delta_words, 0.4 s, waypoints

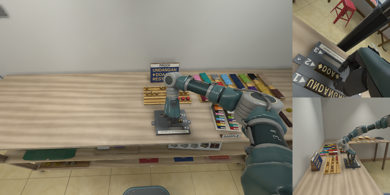R 142 608 335, 0 100 1, 1 1 -100, 10, tips 15 30 125, 16 66 125, 7 46 63, -10 43 55, -22 42 51. Base. Camera 651, 0 78 62, 100 0 0

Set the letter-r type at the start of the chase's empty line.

R right 8 up 21 away 13 cw 12 open 4t500496500i500501500m500500508r500497505l501498504 B500500500
